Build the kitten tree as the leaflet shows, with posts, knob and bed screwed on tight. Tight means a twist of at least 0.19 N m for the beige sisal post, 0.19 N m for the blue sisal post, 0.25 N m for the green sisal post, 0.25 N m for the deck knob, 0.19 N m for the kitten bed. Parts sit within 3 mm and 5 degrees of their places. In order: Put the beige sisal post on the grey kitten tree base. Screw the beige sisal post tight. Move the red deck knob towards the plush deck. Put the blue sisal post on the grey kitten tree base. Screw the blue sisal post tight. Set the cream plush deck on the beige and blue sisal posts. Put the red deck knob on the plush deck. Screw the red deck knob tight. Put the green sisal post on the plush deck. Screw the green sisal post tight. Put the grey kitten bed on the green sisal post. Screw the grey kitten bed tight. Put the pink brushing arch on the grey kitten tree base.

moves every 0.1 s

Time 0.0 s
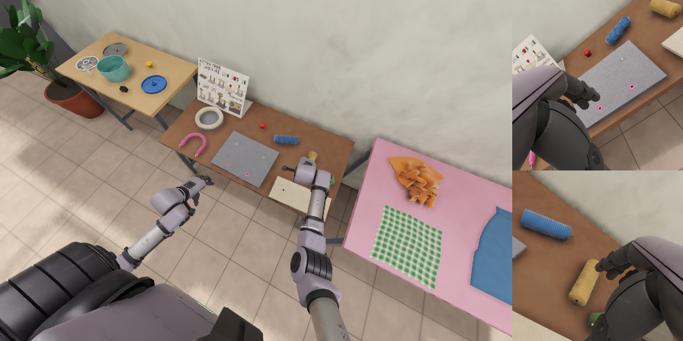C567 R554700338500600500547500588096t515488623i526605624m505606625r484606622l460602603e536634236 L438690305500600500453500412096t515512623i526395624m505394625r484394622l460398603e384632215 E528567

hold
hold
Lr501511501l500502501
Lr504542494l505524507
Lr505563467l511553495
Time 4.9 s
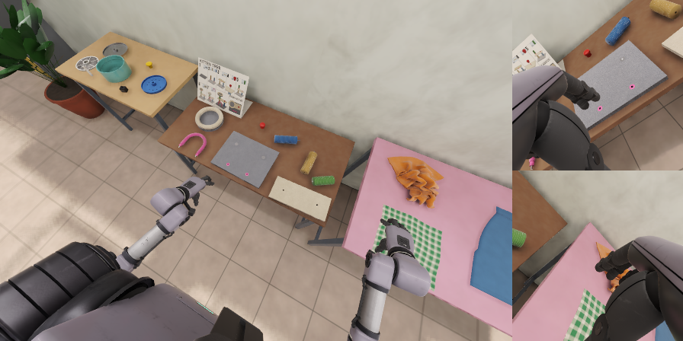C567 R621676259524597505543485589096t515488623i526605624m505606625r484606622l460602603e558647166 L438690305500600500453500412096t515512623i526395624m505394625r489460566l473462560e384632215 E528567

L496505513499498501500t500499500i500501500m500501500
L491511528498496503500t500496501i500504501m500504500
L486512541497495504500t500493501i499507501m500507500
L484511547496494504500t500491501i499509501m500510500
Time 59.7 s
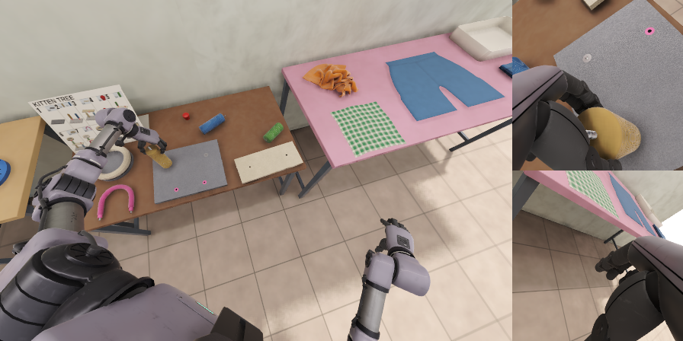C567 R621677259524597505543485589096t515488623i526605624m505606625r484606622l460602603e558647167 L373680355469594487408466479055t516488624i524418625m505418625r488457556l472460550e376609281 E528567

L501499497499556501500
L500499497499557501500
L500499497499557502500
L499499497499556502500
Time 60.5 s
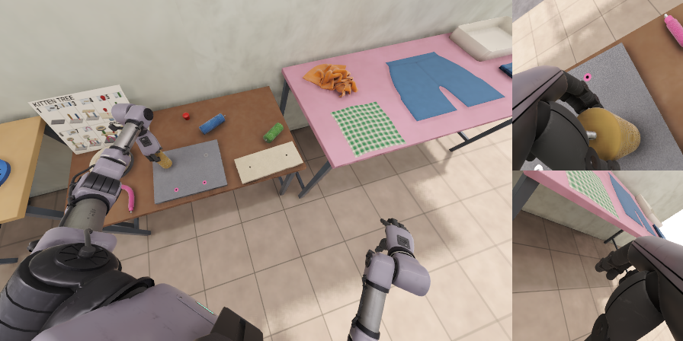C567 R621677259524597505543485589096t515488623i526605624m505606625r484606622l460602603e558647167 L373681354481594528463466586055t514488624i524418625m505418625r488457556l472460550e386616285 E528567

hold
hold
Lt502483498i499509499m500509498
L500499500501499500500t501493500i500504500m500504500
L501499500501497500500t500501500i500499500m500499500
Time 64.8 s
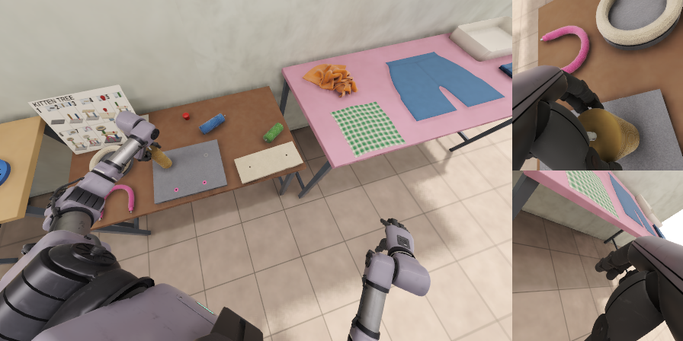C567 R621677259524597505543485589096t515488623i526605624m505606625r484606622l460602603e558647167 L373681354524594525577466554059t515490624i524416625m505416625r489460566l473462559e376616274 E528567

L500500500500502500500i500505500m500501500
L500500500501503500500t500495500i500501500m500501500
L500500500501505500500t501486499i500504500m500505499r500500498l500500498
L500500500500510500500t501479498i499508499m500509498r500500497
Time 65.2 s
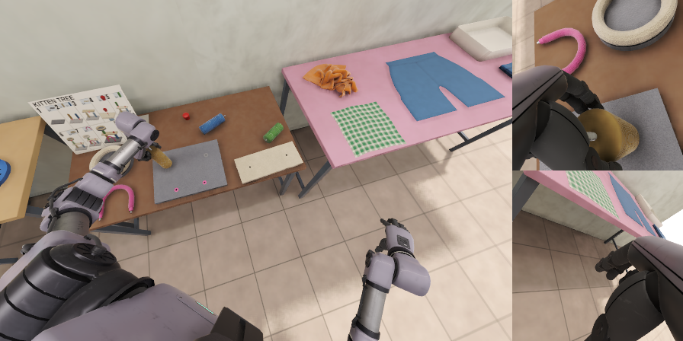C567 R621677259524597505543485589096t515488623i526605624m505606625r484606622l460602603e558647167 L373681354525594524579466550057t515490624i524418625m505417625r489460565l473462559e375615273 E528567

L499500501500518500500t501479498i499510499m500510498r500500497l500500497
L498500501500529500500t500479497i499511499m500512498r500500497
L498500502500539500500r500500497l500500498
L498500503500549499500m500511498r500500497l500500498
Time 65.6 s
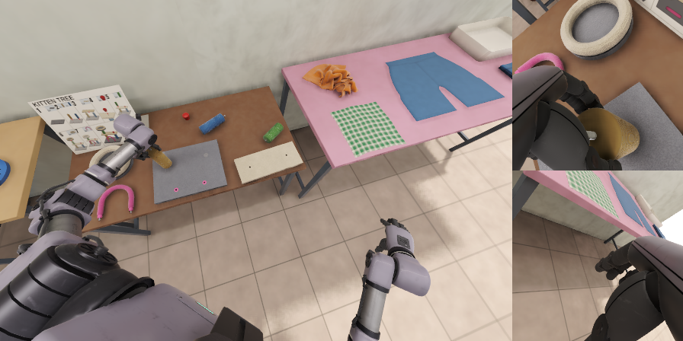C567 R621677259524597505543485589096t515488623i526605624m505606625r484606622l460602603e558647167 L373681355532594512593466516055t515488624i524419625m505418625r489460561l473462556e371612271 E528567

L499500503500555499500r500499497l500500498
L499500503500556499500
L500500503500556499500r500499498l500499498
L501500503501556499500
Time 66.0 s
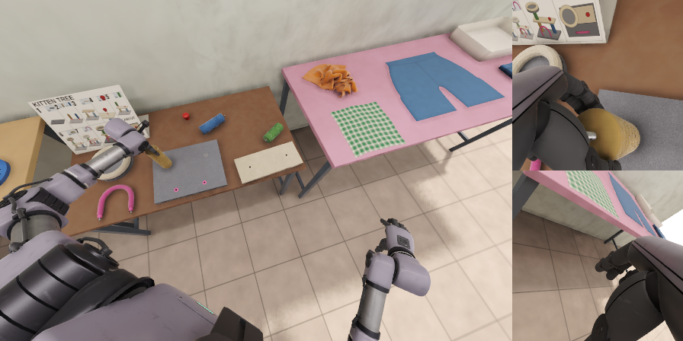C567 R621677259524597505543485589096t515488623i526605624m505606625r484606622l460602603e558647167 L373681355531594484575466443055t515488624i524419625m505418625r488459558l473462554e364602269 E528567

L501500503500556499500r500499498l500499498
L501500502500554499500
L502499502500555499500
L502499501500554499500r500499499l500499499
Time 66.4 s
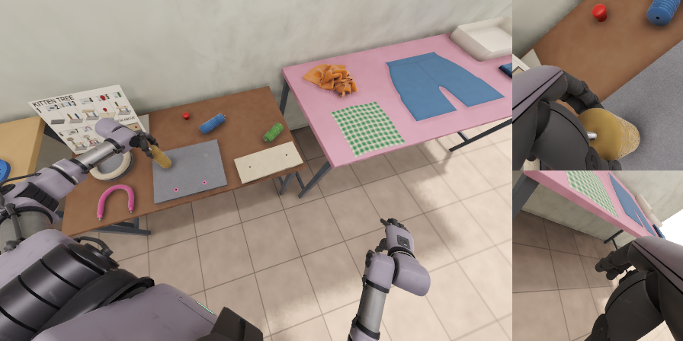C567 R621677259524597505543485589096t515488623i526605624m505606625r484606622l460602603e558647167 L373681355509594467509466406055t515488624i524419625m505418625r488458556l473461552e363598271 E528567

L502499501499553499500
L502499500499555500500
L502499500499556500500
L502499499499556500500
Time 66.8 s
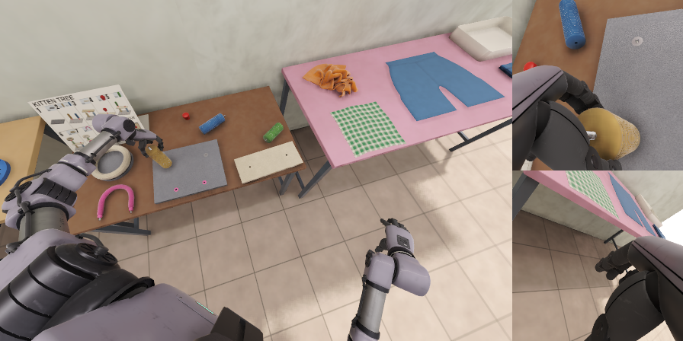C567 R621677259524597505543485589096t515488623i526605624m505606625r484606622l460602603e558647167 L373681355483594470439466429055t516488624i524418625m505418625r488457555l472460551e369604276 E528567

L502499498499557500500
L502499498499556500500
L502499498499556501500
L501499497499558501500
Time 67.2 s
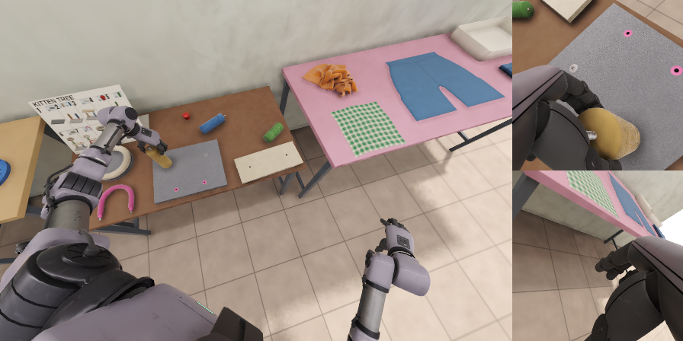C567 R621677259524597505543485589096t515488623i526605624m505606625r484606622l460602603e558647167 L373681355466594493406466498055t516488624i524418625m505418625r488457555l472460551e378610283 E528567

L500499497499557501500
L500499497499557501500
L500499497500555501500
L499499498500548501500
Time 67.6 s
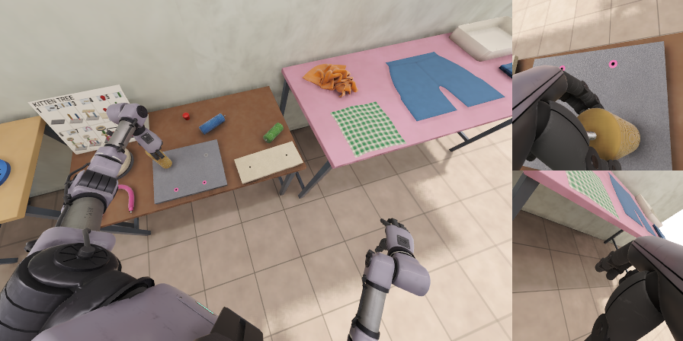C567 R621677259524597505543485589096t515488623i526605624m505606625r484606622l460602603e558647167 L373681354473594520435466568055t515488624i524418625m505418625r488457555l472460551e385614286 E528567

L499499499500538501500
L500499499500523501500
hold
hold
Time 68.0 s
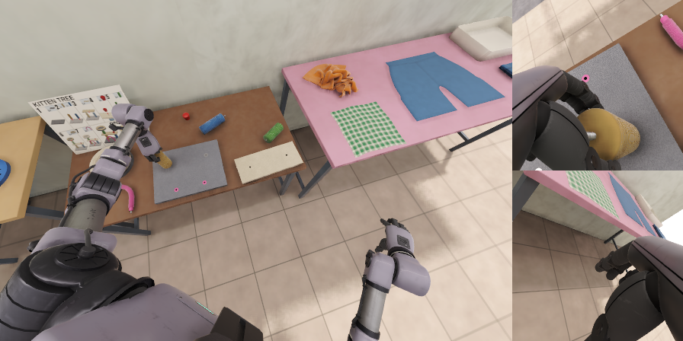C567 R621677259524597505543485589096t515488623i526605624m505606625r484606622l460602603e558647167 L373681354482594529464466587055t515488624i524418625m505418625r488457555l472460551e386616285 E528567

Lt501482498i499509499m500509498
L501499500501499501500t500493500i500504500m500504500
L501499500501498501500t500501500i500499500m500499500
L501499500500496501500
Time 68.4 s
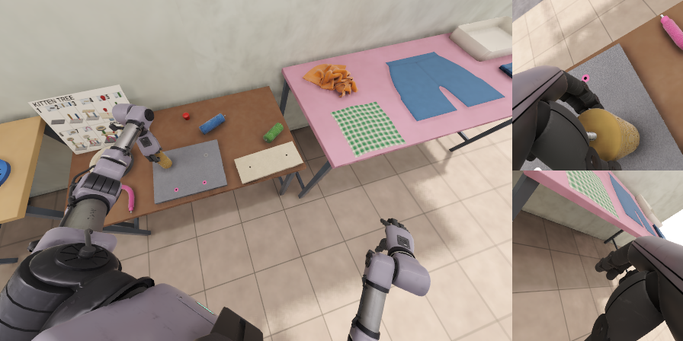C567 R621677259524597505543485589096t515488623i526605624m505606625r484606622l460602603e558647167 L373681354480594529463466586057t515490624i524418625m505417626r488457555l472460551e386616285 E528567

L501499501500491500500i500499500m500499500
L502500501501484500500t500499500i500499500m500499500
L501500501501472500500t500501500i500498500m500498500
L501500502500461500500t500506500i501494500m500494500r500501502l500501502
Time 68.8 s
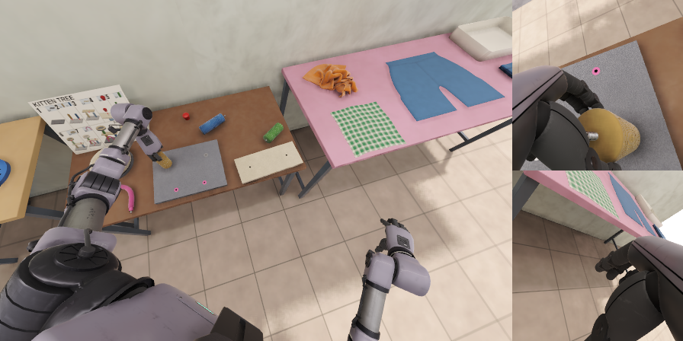C567 R621677259524597505543485589096t515488623i526605624m505606625r484606622l460602603e558647167 L373681354474594523442466574060t514491624i524416625m505415625r488457555l472460551e385615286 E528567

L501500503500452500500t501507500m500495500r500501505l500501504
L501500503500445500500t501504500i500497500m500497500r500501506l500501504
L500500503500444500500t500501500r500501505l500501505
L499500504501443500500t500499500r500501505l500501504
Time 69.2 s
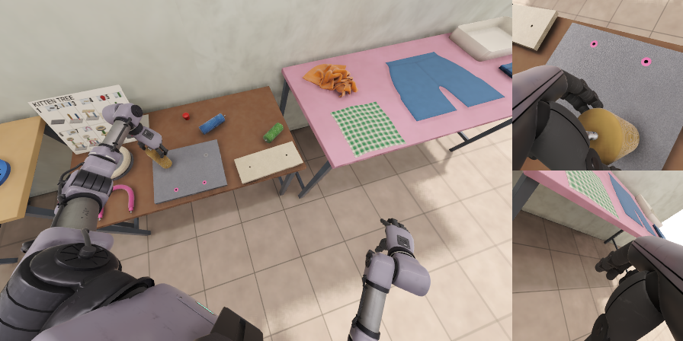C567 R621677259524597505543485589096t515488623i526605624m505606625r484606622l460602603e558647167 L373681355465594497407465513071t515497624i524411625m505410625r488459562l473462556e381612285 E528567

L499500504501444500500r500501504l500501503
L498500503501442499500r500501503l500500502
L497500502501443499500l500500501
L497500501501444500500
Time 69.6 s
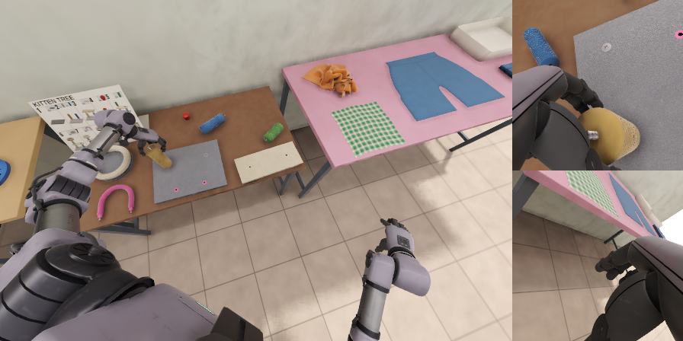C567 R621677259524597505543485589096t515488623i526605624m505606625r484606622l460602603e558647167 L373680355478593472429465439070t515496624i524411625m505411625r489460566l473462559e371606278 E528567

L498501501501445500500
L498501501501446499500
L497500500500446499500
L497500499500447500500
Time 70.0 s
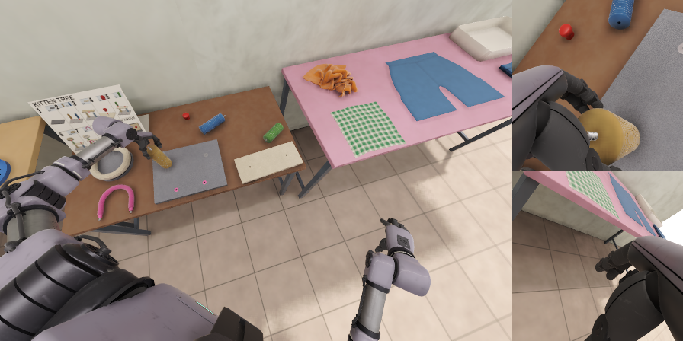C567 R621677259524597505543485589096t515488623i526605624m505606625r484606622l460602603e558647167 L373681355505593465496465406070t515496624i524411625m505411625r489460566l473462559e364599272 E528567

L497501499501446500500
L498501498501444500500
L498500497500442500500
L499500497500443500500
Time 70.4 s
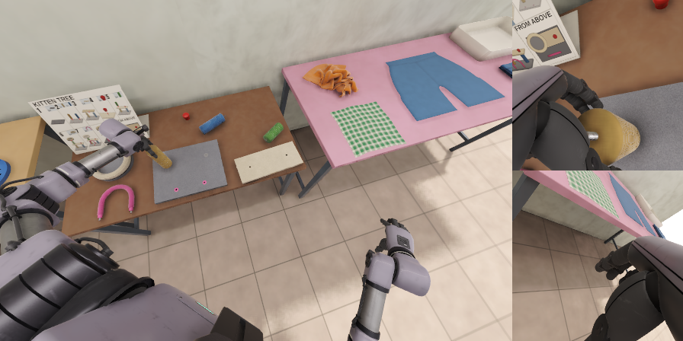C567 R621677259524597505543485589096t515488623i526605624m505606625r484606622l460602603e558647167 L373681355529594480566466433070t515496624i524411625m505410625r489460566l473462559e363599269 E528567

L499500497500443500500
L500501497500442500500
L501501496500443500500
L502500497500444500500
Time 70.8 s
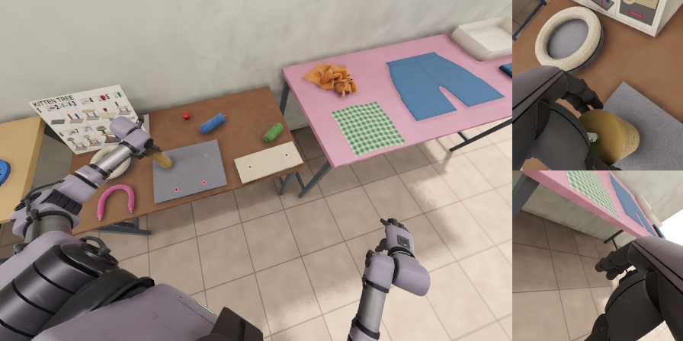C567 R621677259524597505543485589096t515488623i526605624m505606625r484606622l460602603e558647167 L373681354534594510594466505070t515496624i524411625m505411625r489460566l473462559e369610270 E528567

L502500497499453500500
L502500498499463500500
L502501499499478500500
L501501500499492500500
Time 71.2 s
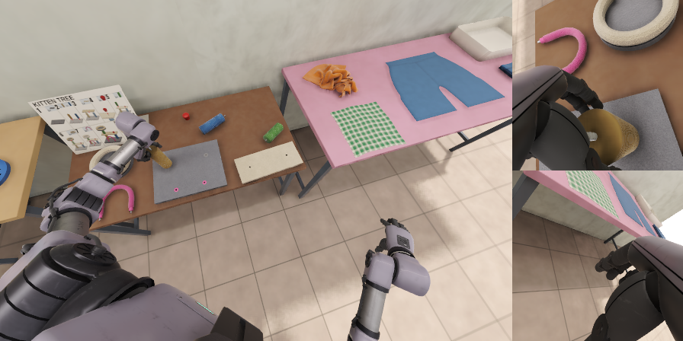C567 R621677259524597505543485589096t515488623i526605624m505606625r484606622l460602603e558647167 L373681354524594525577466554070t515496624i524411625m505411625r489460566l473462559e376616274 E528567

hold
L500500500500500500500
hold
Lt500498500i500501500m500501500
Lt500494500i500504500m500505500
